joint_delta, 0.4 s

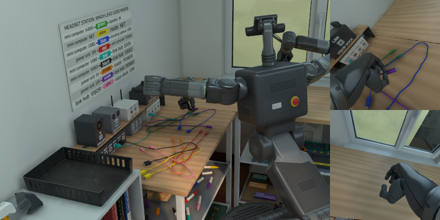R joints 139 81 -100 140 -107 102 -61, 398 -336 268, 35 21 -91, 52 -86 0, 6, tips 17 32 107, 18 62 108, 7 43 74, -10 40 66, -21 39 60. L joints 110 58 -115 125 -128 56 -89, 474 187 62, -5 -22 -97, -99 -9 7, 0, tips 16 -37 107, 19 -52 108, 7 -44 66, -10 -42 59, -21 -41 53. Torso joints 184. Base. Camera -1319 1108 907, 85 -36 -38, -41 -91 -6

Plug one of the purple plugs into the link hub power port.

R499500499500499499500501t500499500i500500500m500500500r500500500l500500500 L487455515479489601690501t501493497i501505497m500500504r500501503l501501503
